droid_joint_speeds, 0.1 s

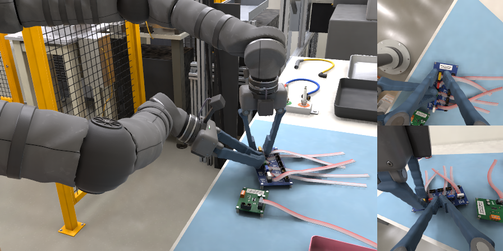R joints 71 -1 -102 79 39 -94 -51, 667 105 29, 87 -2 -48, -2 -100 0, 0. L joints 91 14 -110 54 -110 92 -79, 684 156 33, 3 10 -99, 100 -2 3, 15. Camera 497 -659 505, 2 90 -44, 100 -4 -3

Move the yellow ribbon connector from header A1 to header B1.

[0.00, 0.00, 0.00, 0.00, 0.00, 0.00, 0.00, 1.00, -0.08, 0.21, 0.33, 0.02, 0.16, -0.02, -0.26, 0.88]
